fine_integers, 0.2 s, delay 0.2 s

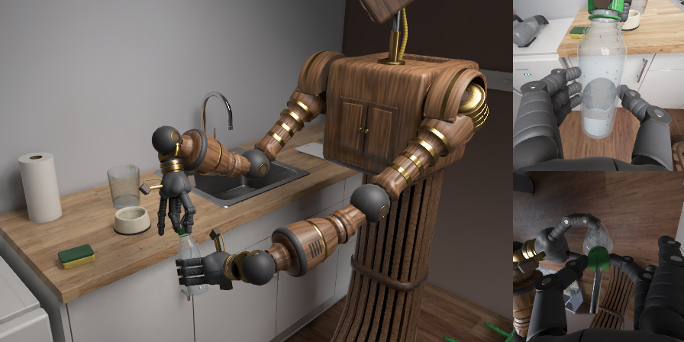R 686 -181 1121, 13 44 -89, -3 -89 -45, 25, tips 0 -22 144, 23 86 142, 0 21 146, -23 80 144. L 698 -130 1031, 11 -91 -39, -98 -4 -17, 49, tips 0 35 145, 23 -32 146, 0 -32 146, -23 -31 146. Camera 1288 691 1697, -65 -66 -37, -71 70 2
68557,-18088,112076,-26730,867,-1704,2520,0,-2200,14449,2303,8560,14168,0,2089,14631,-2303,7993,14401,69825,-13044,103084,14877,-15978,11677,4905,0,3488,14455,2303,-3234,14616,0,-3187,14605,-2303,-3081,14591

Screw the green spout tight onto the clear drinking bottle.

68538,-17952,112231,-26714,844,-1732,1061,0,143,13409,2303,7950,14427,0,-1476,12766,-2303,7730,14552,69788,-12909,103174,14897,-15989,11680,3364,0,1256,13862,2303,-1973,14362,0,-1938,14353,-2303,-1805,14265
